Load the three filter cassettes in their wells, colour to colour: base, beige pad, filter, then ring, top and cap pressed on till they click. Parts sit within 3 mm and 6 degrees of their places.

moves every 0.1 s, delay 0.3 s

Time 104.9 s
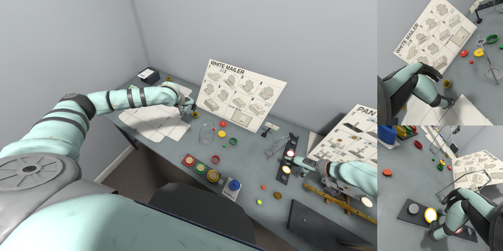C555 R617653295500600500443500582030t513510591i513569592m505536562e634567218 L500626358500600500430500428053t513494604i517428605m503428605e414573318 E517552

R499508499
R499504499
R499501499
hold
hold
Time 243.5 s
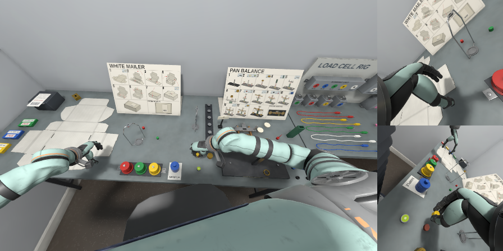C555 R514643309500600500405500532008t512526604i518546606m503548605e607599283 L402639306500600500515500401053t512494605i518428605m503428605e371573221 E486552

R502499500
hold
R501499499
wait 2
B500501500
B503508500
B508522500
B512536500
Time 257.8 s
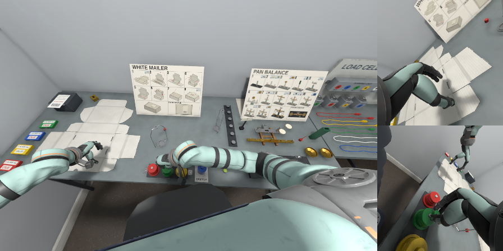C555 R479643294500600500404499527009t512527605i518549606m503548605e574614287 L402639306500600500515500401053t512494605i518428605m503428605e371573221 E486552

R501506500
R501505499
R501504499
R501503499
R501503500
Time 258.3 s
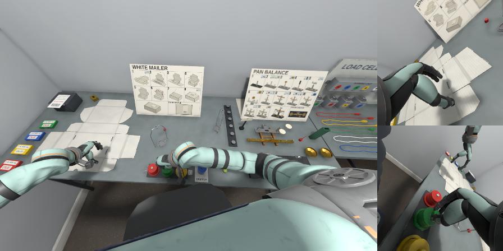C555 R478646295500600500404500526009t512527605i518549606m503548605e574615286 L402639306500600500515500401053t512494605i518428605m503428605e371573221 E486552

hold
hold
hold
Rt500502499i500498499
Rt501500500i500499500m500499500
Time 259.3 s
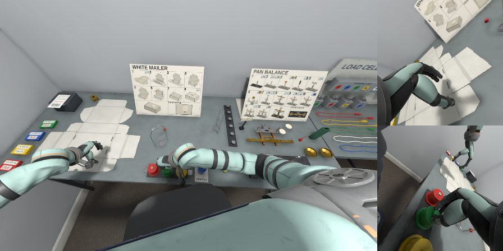C555 R478649295500600500404499527010t513526605i518549606m503549606e574615286 L402639306500600500515500401053t512494605i518428605m503428605e371573221 E486552

Rt500498500
Ri500503500m500503500
Rt500501500
R501496499
R501491499
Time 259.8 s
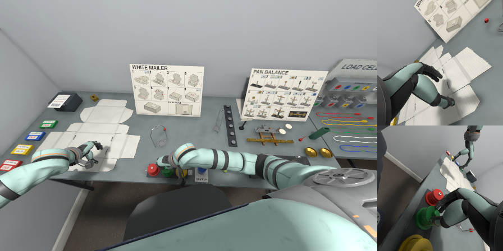C555 R478649295500600500404499527020t512522605i518555606m503555605e574615286 L402639306500600500515500401053t512494605i518428605m503428605e371573221 E486552

R500489500
R496491502
R493495503
R491498504
R493501503
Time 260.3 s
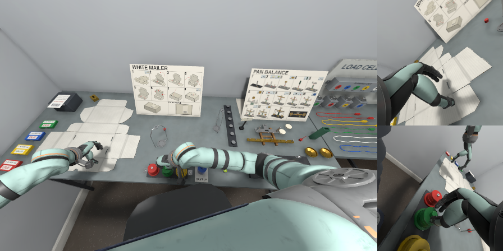C555 R478646295500600500404499527020t512523605i518556606m503556605e573615287 L402639306500600500515500401053t512494605i518428605m503428605e371573221 E486552

R498503501500500500500
R501504500
R501504499
R501506499
R501508500t501500500
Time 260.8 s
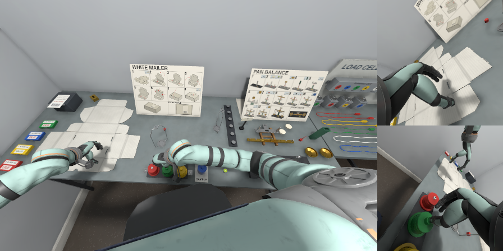C555 R474646296500600500404500527020t512523605i518556606m503556605e570615288 L402639306500600500515500401053t512494605i518428605m503428605e371573220 E486552

R501510500
R501512500t501499500
R501512500
hold
hold
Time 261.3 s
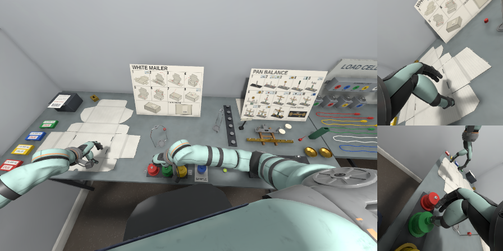C555 R474647297500600500404500527020t512523604i518556606m503556605e569615289 L401639306500600500515500401053t512494605i518428605m503428605e371573221 E486552

R501505501
R502498502t501496502i500502500m500502500
R505492507
R509488513t500496501
R516488523t500499500
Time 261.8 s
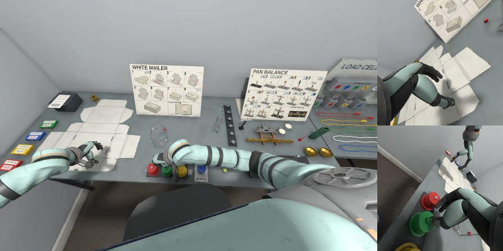C555 R474647297501600500404501526020t513523604i518556606m503556605e569615289 L402639306500600500515500401053t512494605i518428605m503428605e371573221 E486552

R522491533e518487512
R524495540500501500500t500501500
R525499543
R525500545500501500500
R523501546
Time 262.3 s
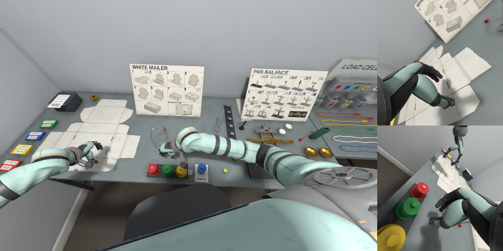C555 R482642309500600500404500527025t513520605i518558606m503558606e575610293 L402639306500600500515500401053t512494605i518428605m503428605e371573221 E486552

R519502547500501500500
R513502548
R498503546
R483505543
R468507534501500500500
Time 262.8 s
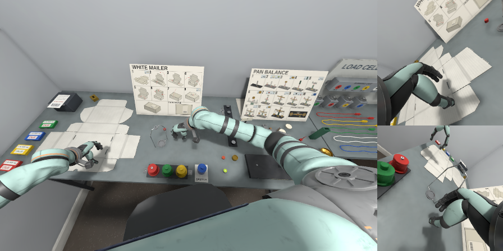C555 R493643335500600499404500528025t513520605i518558606m503558606e583601300 L402639306500600500515500401053t512494605i518428605m503428605e371573220 E486552

R459510524
R460513515501499500500
R465514508
R473512503501499500500
R482509501
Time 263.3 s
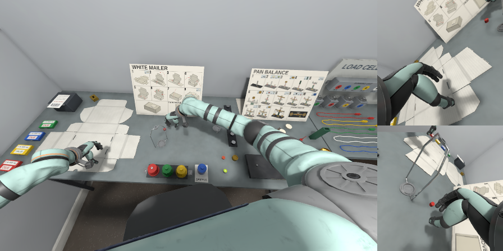C555 R479648354500600499404500528025t513520605i518558606m503558606e565597309 L402639306500600500515500401053t512494605i518428605m503428605e371573220 E486552

R491504500
hold
R501499498
hold
R501500499
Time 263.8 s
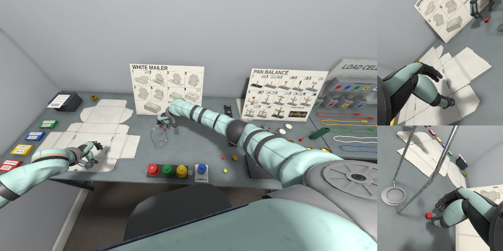C555 R469654357500600499404500527025t513520605i518558606m503558606e549596310 L402639306500600500515500401053t512494605i518428605m503428605e371573220 E486552

R501505499
R501510498
R501512498
R501512499
R501509499
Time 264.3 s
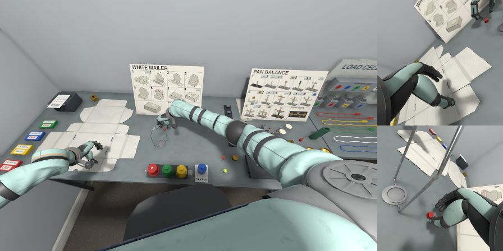C555 R469656357500600500404500527025t513520605i518558606m503558606e548596309 L402639306500600500515500401053t512494605i518428605m503428605e371573220 E486552

R501505499
hold
hold
R501498499t500505500i500496500m500497500
Rt500507500i500493500m500494500
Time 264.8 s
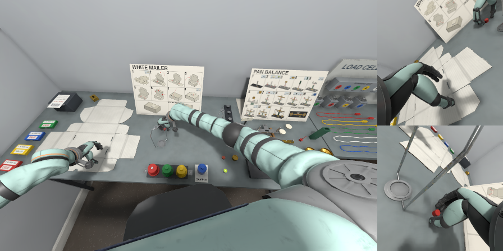C555 R469661356500600500404500527025t513520605i518558606m503558606e545597307 L402639306500600500515500401053t512494605i518428605m503428605e371573220 E486552

Rt500507500
Rt500507499i500493499m500494499
Rt500507499i500493499m500494499
Rt500504500i500494500m500495500
Rt500504499i499498500m500500499
Rt500508497i499497498m500499499
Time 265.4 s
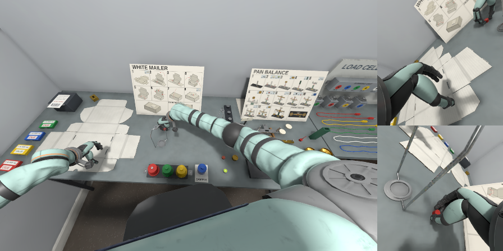C555 R468661356500600500404500527011t513527605i518551606m503552605e545597307 L402639306500600500515500401053t512494605i518428605m503428605e371573220 E486552

hold
Rt500509497i500494498m500495499
Rt500506499i500495499m501495499
hold
Ri499496499
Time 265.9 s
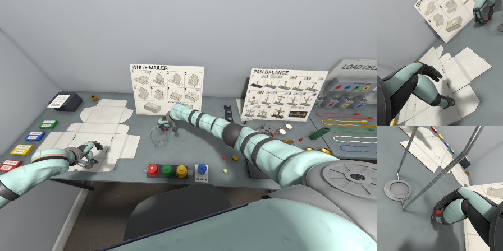C555 R468661356500600500404500527008t513529605i518549605m503551605e545597307 L402639306500600500515500401053t512494605i518428605m503428605e371573220 E486552

R501497499m500497499
R503490499
R506481498
R512471496t501508498
R518462495
